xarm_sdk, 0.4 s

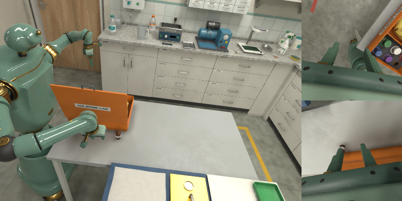R 535 -230 149, 6 37 -93, -100 -1 -7, 43. L 316 389 241, 8 3 -100, 34 -94 0, 61. Base. Camera 769 -877 941, 2 79 -62, 99 6 11
right.set_servo_cartesian([534.9, -230.2, 149.1, -175.6, 21.8, -87.8])
right.set_gripper_position(329)
left.set_servo_cartesian([316.2, 388.6, 241.0, -179.8, -4.9, 19.9])
left.set_gripper_position(470)
base.move(0.0, 0.0, 0.0)

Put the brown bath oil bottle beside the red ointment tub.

right.set_servo_cartesian([572.6, -186.7, 139.8, -180.1, 27.8, -96.6])
left.set_servo_cartesian([316.2, 388.7, 241.1, -179.9, -4.9, 19.9])
base.move(0.3, -0.2, 0.0)
